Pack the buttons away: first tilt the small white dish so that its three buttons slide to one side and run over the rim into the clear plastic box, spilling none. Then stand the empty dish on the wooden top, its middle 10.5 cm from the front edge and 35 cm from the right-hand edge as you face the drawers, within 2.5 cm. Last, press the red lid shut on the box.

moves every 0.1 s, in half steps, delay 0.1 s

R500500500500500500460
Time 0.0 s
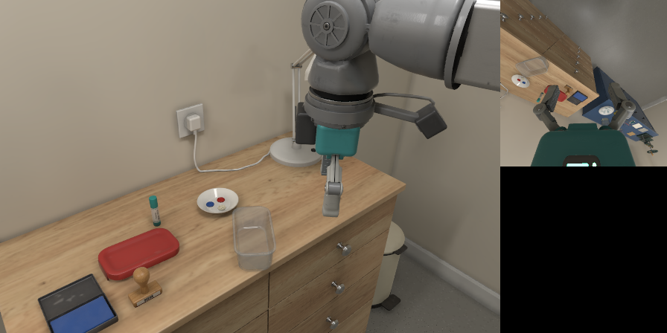C532 R523566343500600500487500401070e543517328

R502500512504496500460
R509500532510490500460
R513498556516484500460
R516496574520480500460
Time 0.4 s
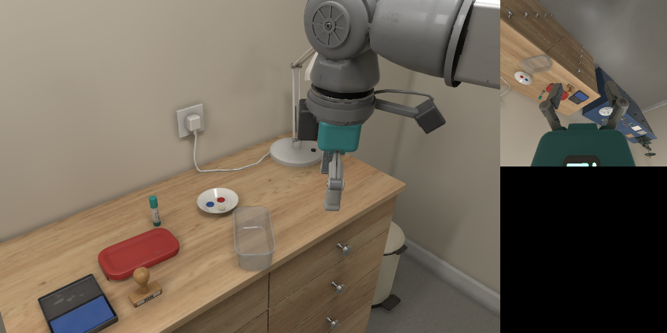C532 R524566348500600505492505400057e544517329

R516494584524478499467
R516492586526476499500
R514490586526476501500
R512488586526476503500
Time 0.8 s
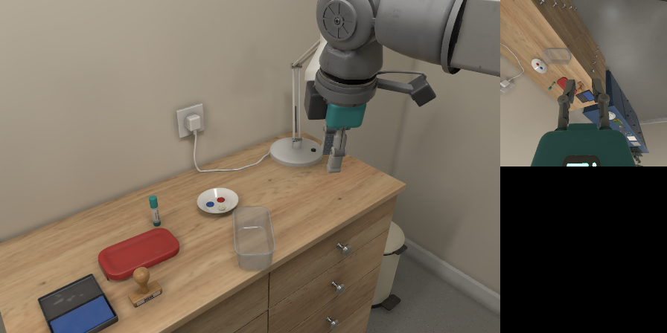C532 R528565366498598522509522403021e547517337

R510486584526474503500
R508484582526474505500
R506482582526476507500
R506480580524476507500
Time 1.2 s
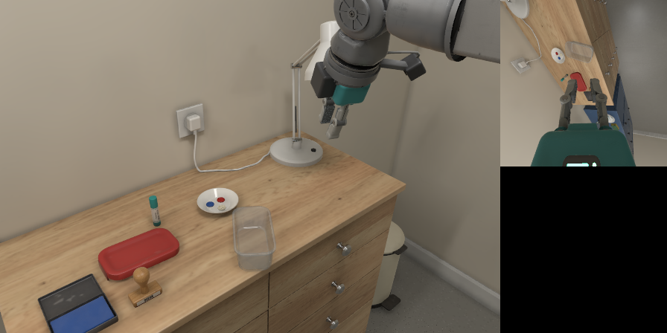C532 R530562384489592538526540412020e552517346

R504478578524476509500
R504476578524476511500
R502476576524476511500
R502474574522476512500
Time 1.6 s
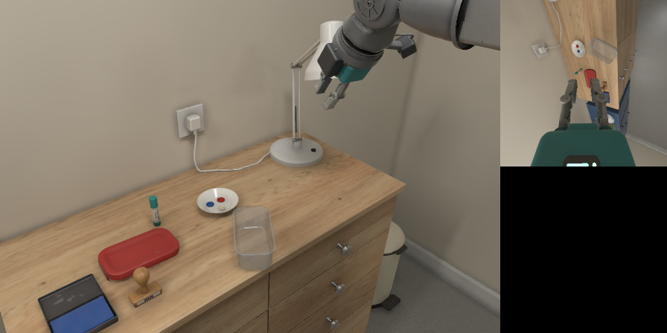C532 R530558401474582550537557426020e558517356

R500472572522476514500
R500470570522476514500
R500470568520476516500
R500468568520476516500
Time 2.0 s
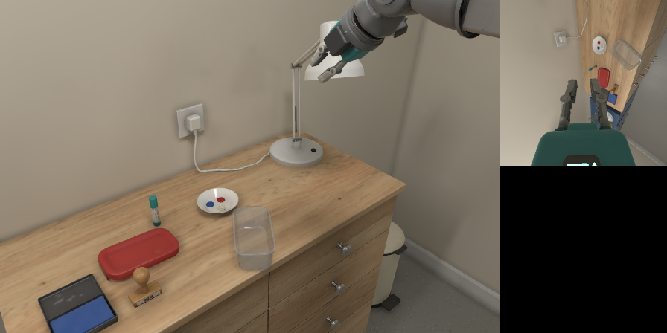C532 R530552416457571556543571444020e564517367

R499466566520476518500
R499464562518476518500
R501472548514480514500
R501482528510488510500
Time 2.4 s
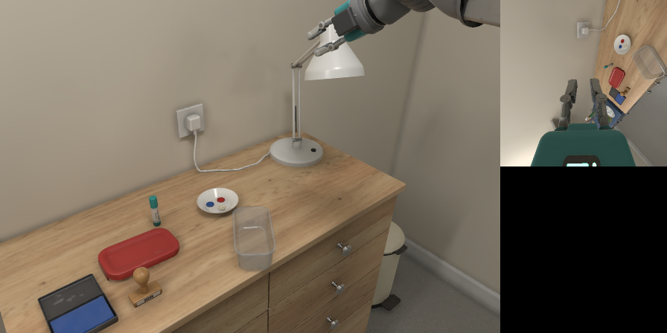C532 R530545430439556556541583462020e571517380

R498490512
hold
R500498500
hold
hold
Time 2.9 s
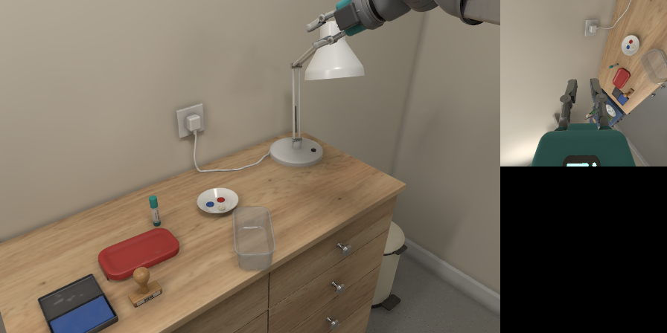C532 R530543433435553555540585466020e573518384

hold
R500500500
R500506500
R500512500e500512502
R500520500500498500500e500520502
R500526500e500528502
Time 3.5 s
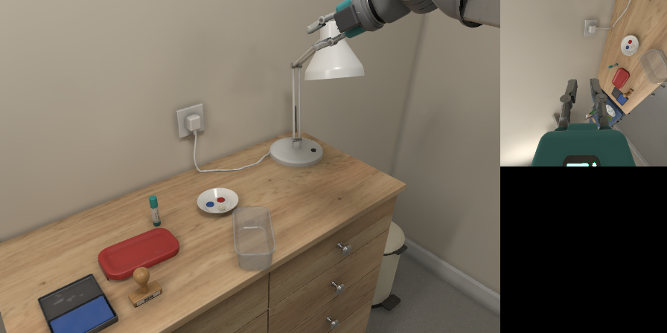C532 R530545433435553555540585466020e573519384

R500534500e500534500
R500540500e500540500
R500546500e498542500
R500550500e498544500
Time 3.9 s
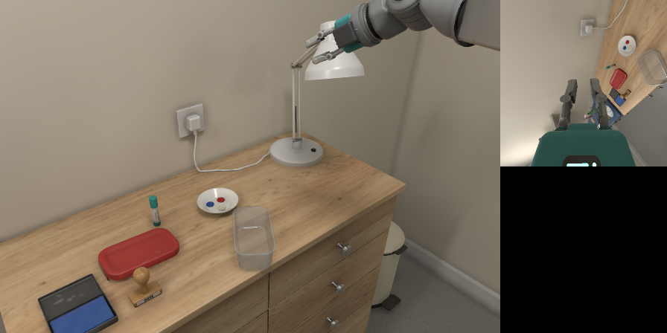C532 R530552433435553555540585466020e573526384

R500556500e496544502
R500556500e496544502
R500554500e498544500
R500552500e498544500
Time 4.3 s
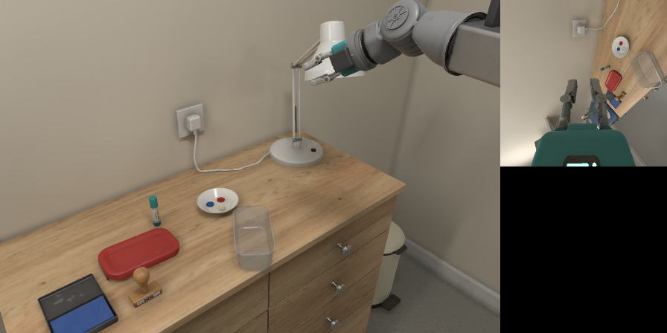C532 R530562433436554554542584465020e573536385

R500550500e500544500
R500552500e500544500
R500552500e500544500
R500552500e500544500
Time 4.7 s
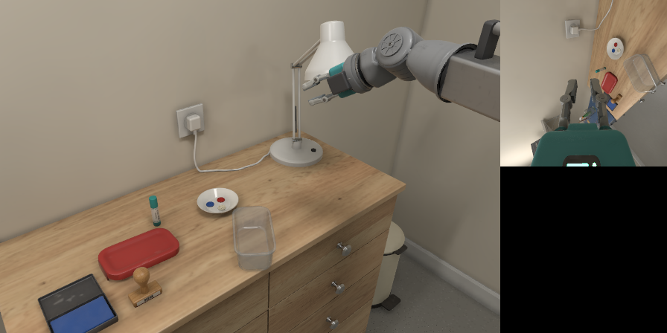C532 R530572433436554554542584465020e573546385

R500550500e500544500
R500552500e500544500
R500552500e500544500
R500552500e500544500
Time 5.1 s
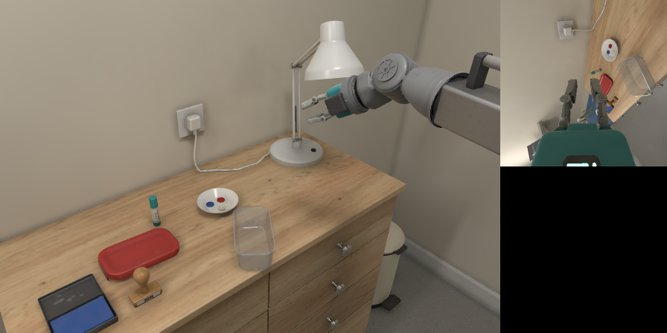C532 R530582433436554554542584465020e573556385

R500550500e500544498
R500550500e500544498
R502552500e500544500
R502552500e500544500
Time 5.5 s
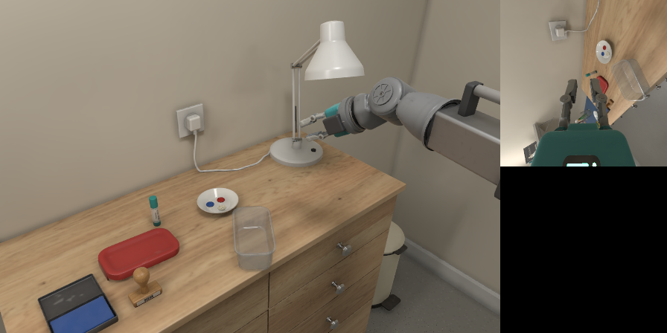C532 R530592433436554554542584465020e573566385

R500552500e498544500
R500550500e498544498
R500550500e500544498
R500550500e500544498
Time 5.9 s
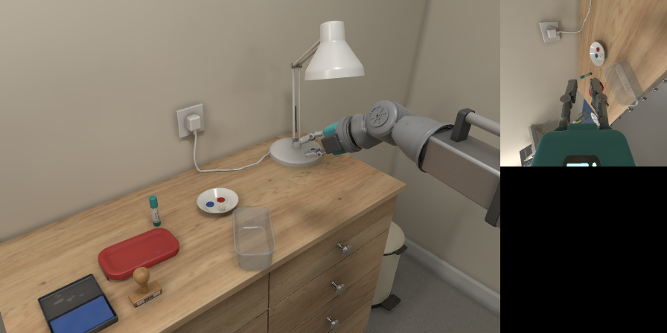C532 R530602433436554554542584465020e573576385

R500550500e500544500
R500552500e498544500
R500552498e498544500
R500552498e498544500
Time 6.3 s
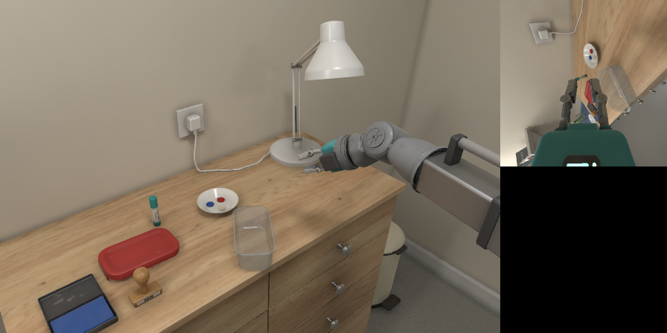C532 R530612433436554554542584465020e573586385

R500552500e498544500
R500552500e498544500
R500550500e500544500
R500550500e500544500
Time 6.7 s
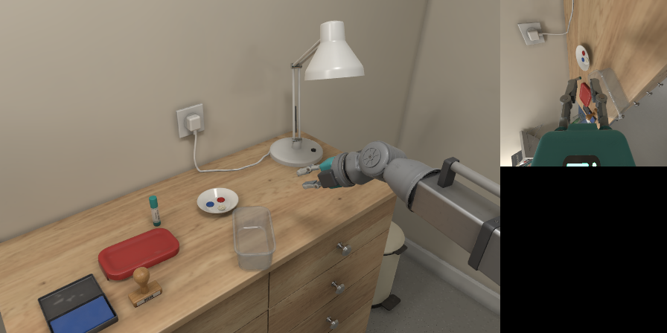C532 R530622433436555554542584465020e573596385

R500552500e500544500
R500550500e500544500
R500550500e500544500
R500546500e500544500
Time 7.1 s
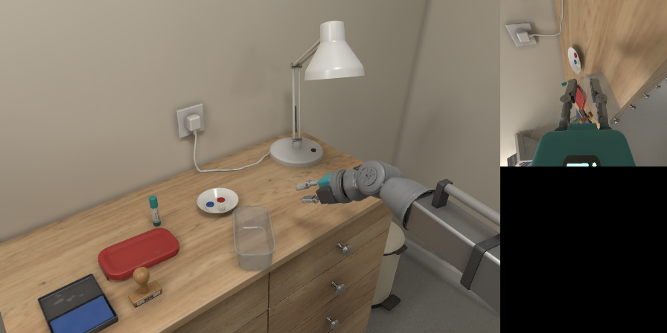C532 R530632433436554554542584465020e573606385

R500540500e502544498
R500532500e502538498
R500524500e500526500
R500514500e500516500
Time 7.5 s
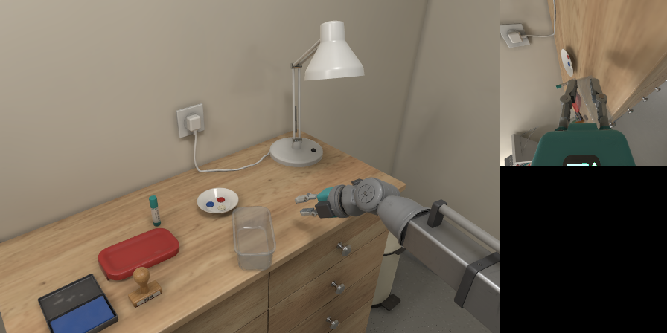C532 R530641433435553555540585466020e573615384

R502508500e500508500
hold
R500500500
hold
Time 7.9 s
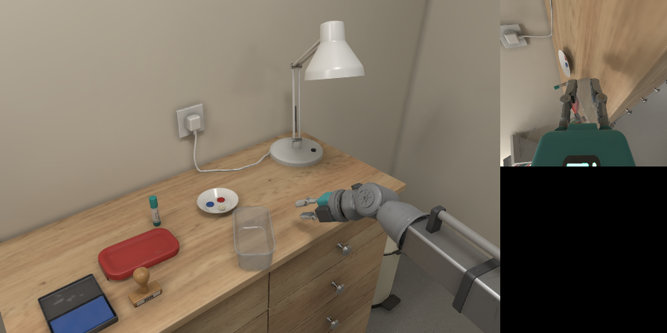C532 R530643433435553555540585466020e574617384

hold
R486500510500492500500
R471502523500484498500
R455504537498476498500
R443504543498470498500
R439504547498466498500
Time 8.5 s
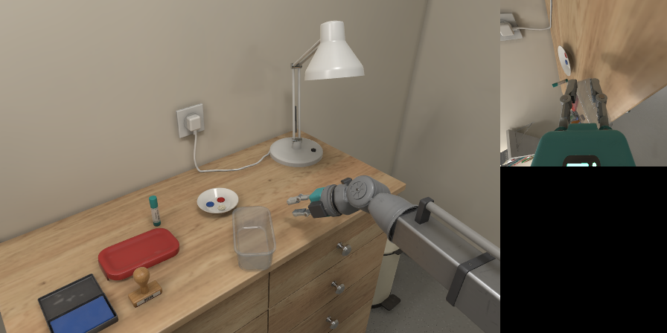C532 R524644437430554547545584470020e570617392

R439504547498466498500
R439502547500466498500
R439502547500466498500
R439504547500466498500
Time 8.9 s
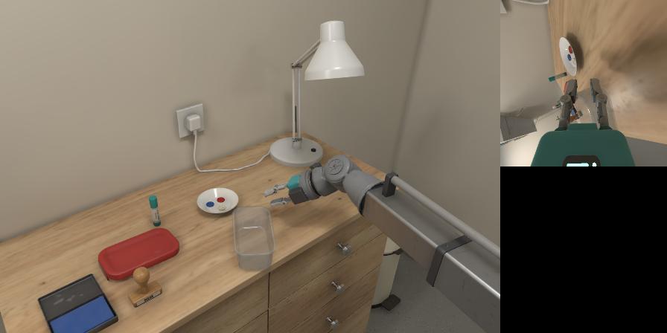C532 R511644447421555528552583482020e561617412

R443504543500468498500
R459502531500478498500
R478500516500488500500
hold
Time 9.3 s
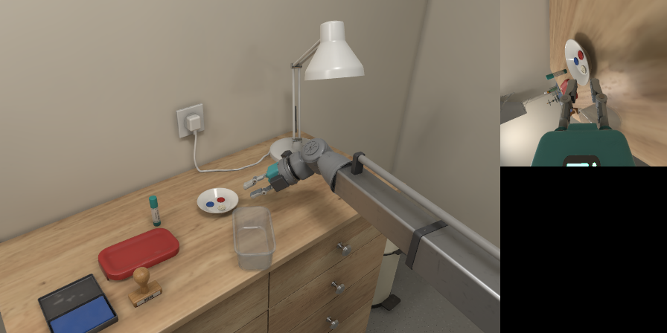C532 R499645456418557510557582493020e551617430

R498500500
hold
R500500500500500500500
hold
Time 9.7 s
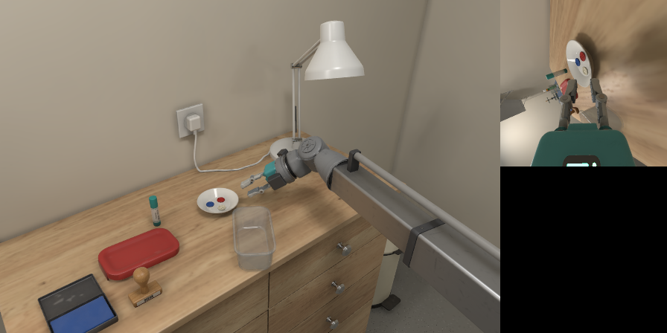C532 R498645457418557508557582495020e550617431

hold
R500504500
R500514500e500514500
R500522500e500522500
R500520500e500520500
R500510500
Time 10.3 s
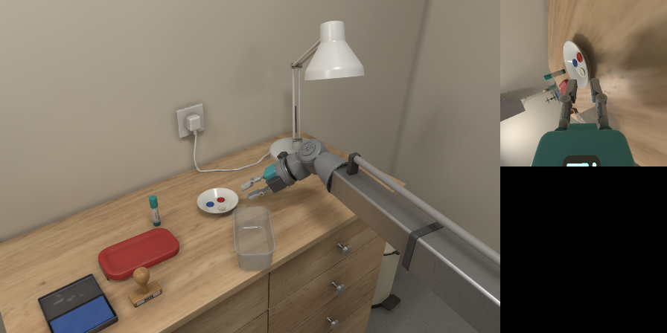C532 R498648457418557508557582495020e550620431

hold
hold
hold
R492508492498500496500
R484514484498500490500
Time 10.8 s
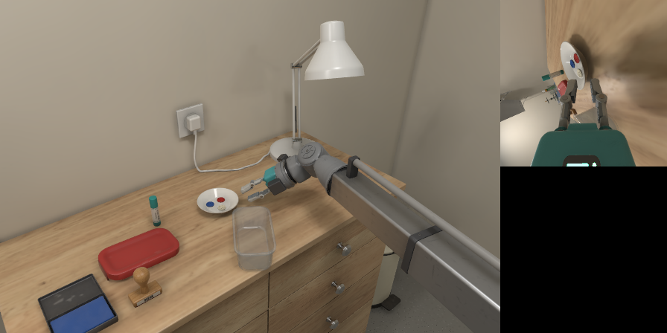C532 R498649457418557508557582495020e550621431

R480516486500500488500
R482514496500500488500
R482514502500500490500
R482512502498500490500
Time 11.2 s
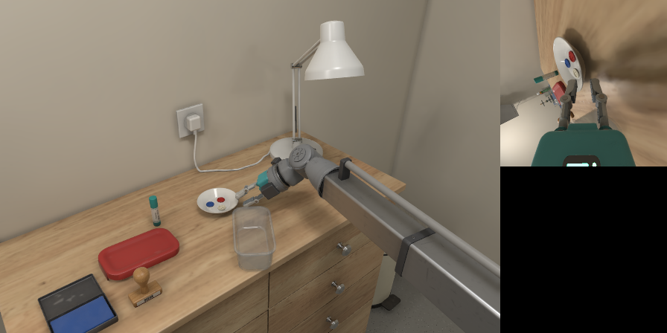C532 R494652455423563508563578494020e545621430

R484510500498500492500
R488510500500500492500
R490508500500500494500
R492504500500500496500
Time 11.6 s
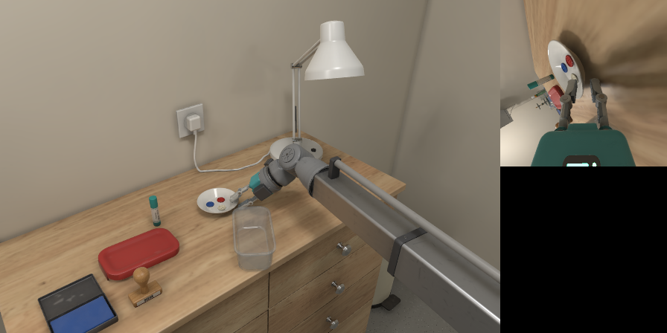C532 R491654455427568507568573493020e540621430

hold
R494502502500500500481
hold
hold
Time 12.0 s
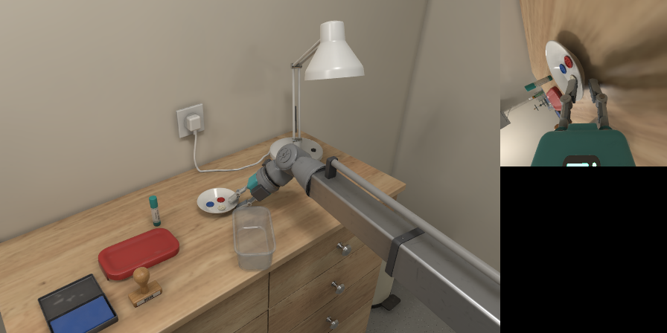C532 R490655455428569507569572493019e538621431

hold
hold
R502500500
hold
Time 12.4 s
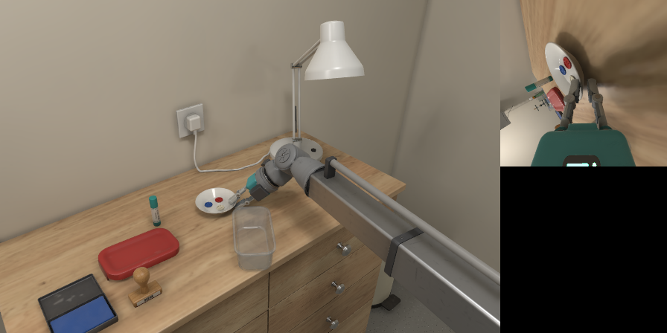C532 R490655455428569507569572493010e538621431

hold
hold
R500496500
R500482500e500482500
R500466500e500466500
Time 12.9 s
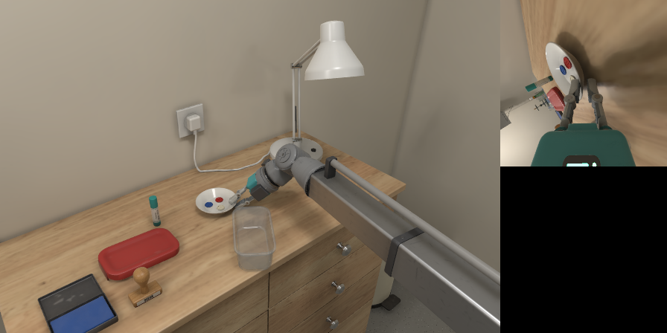C532 R490655455428569507569572493010e538621431

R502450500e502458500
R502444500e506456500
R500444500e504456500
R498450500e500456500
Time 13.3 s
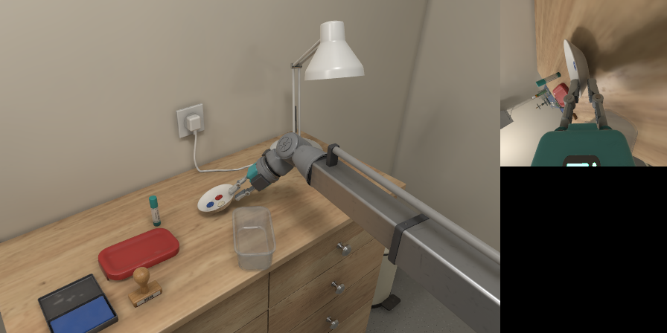C532 R490646455427569507568573493012e539613431

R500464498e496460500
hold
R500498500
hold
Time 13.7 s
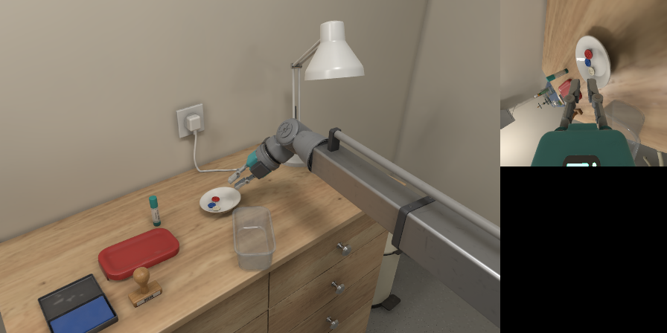C532 R490639455428569507569572493009e538605431

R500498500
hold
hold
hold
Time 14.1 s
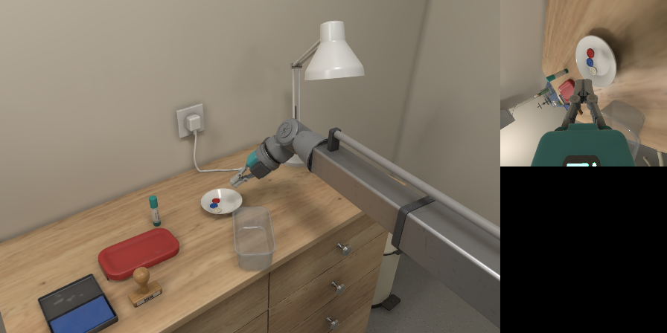C532 R490639455428569507569572493000e538605431

hold
R528486495502500512520
R554472491502500522500
R558468491502500522500
R538478493502500516500
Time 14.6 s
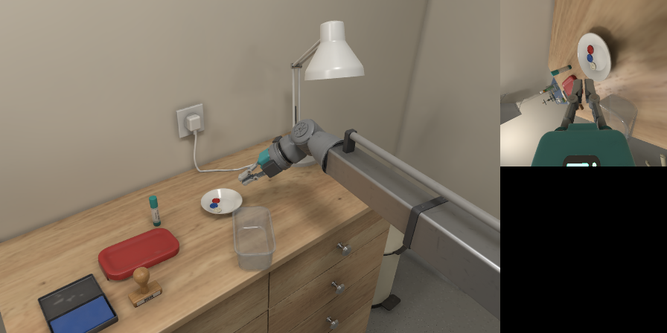C532 R497635454422562508561579494007e546605429

R518488498500500510500
hold
hold
hold
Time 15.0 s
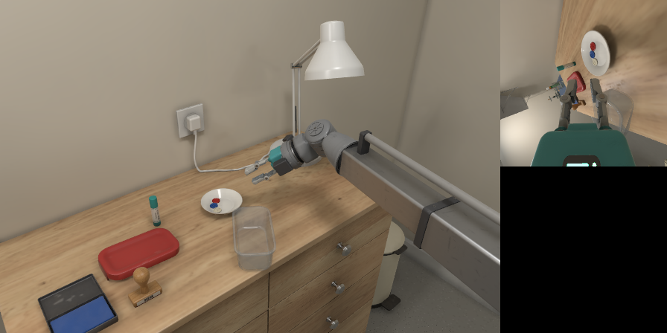C532 R501633454418557508557582494020e553605428

R500502498
R500510498e500510500
R500526500e500526500
R500542502e498538502
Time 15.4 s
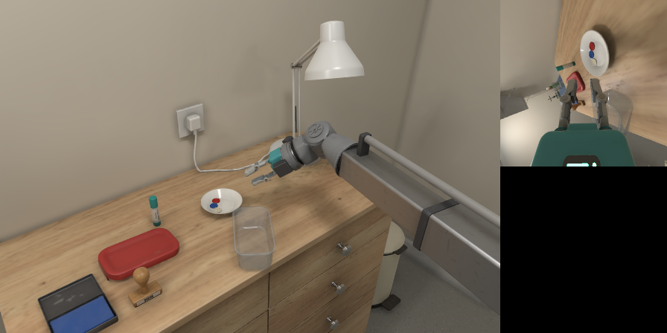C532 R501634453418557508556582494020e553606428

R500552500e498546502
R500554500e496546500
R500552500e498544500
R500542500e502544500
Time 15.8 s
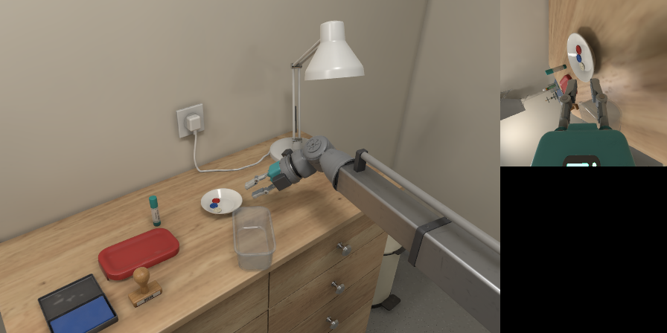C532 R501645453419558508558582494020e552615428

R500524500e502528500
hold
hold
hold
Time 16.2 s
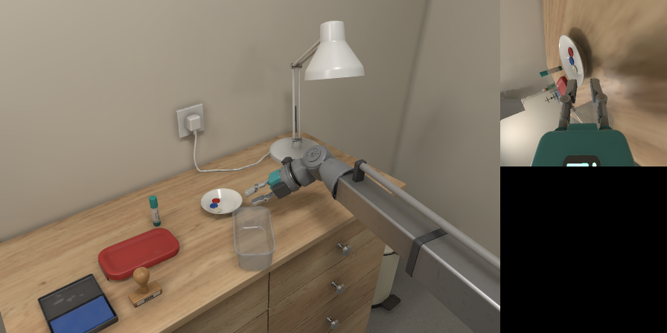C532 R501649453418557508556582494020e553621428

hold
R490506500500500494500
R480514500500500490500
R474516503500500488500
R478514502498500488500
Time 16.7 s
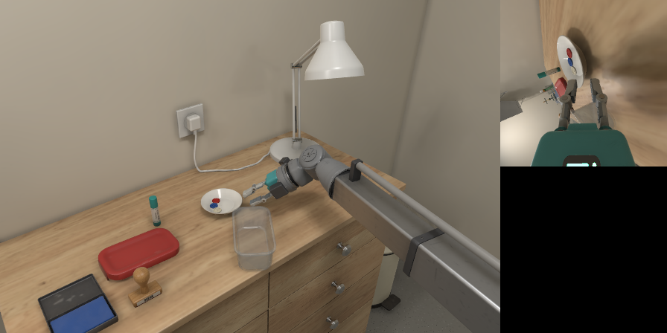C532 R499650454420560508559580494020e550621428

R482514502498500490500
R484512502500500490500
R486510500500500492500
R486510500500500492500
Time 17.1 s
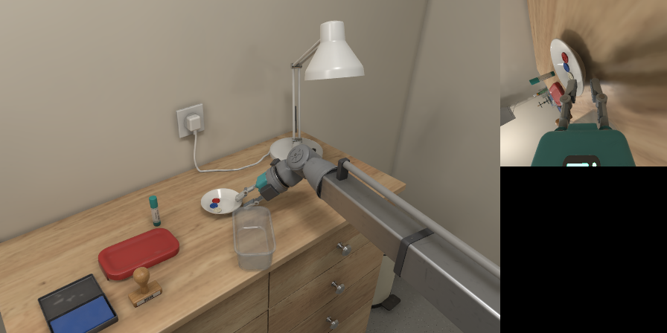C532 R494653454425566508566575493020e544621429

R488508500500500494500
R492504500500500496500
R492504500500500498480
hold
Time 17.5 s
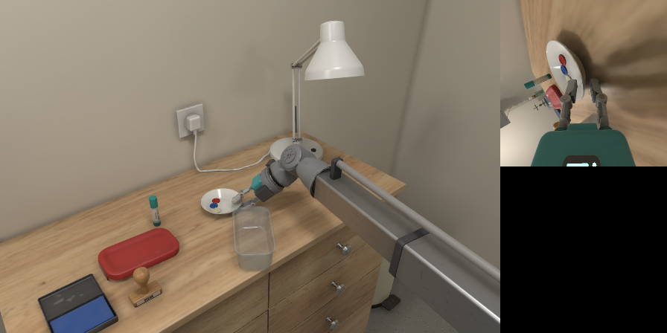C532 R493655454428569507569572493019e540621429

hold
hold
R502498500
hold
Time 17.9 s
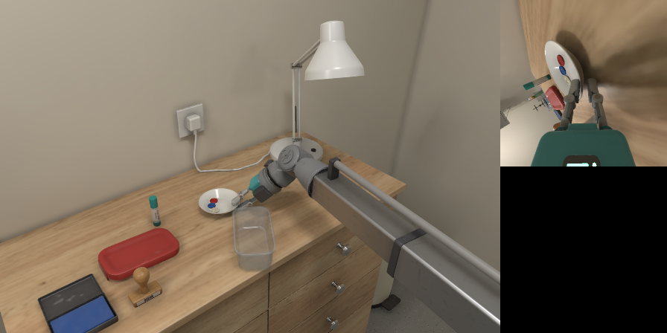C532 R492655454429570507569572493011e540621429

hold
hold
R500496500
R500482500e500482502
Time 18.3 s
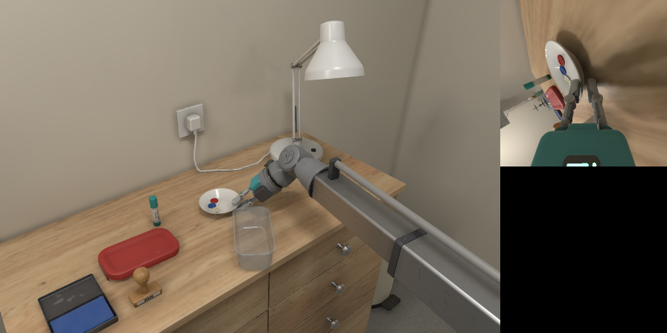C532 R492655454428569507569572493010e540621429

R500464500e500466502
R500450500e502456502
R500444500e504454502
R502444500e506456502
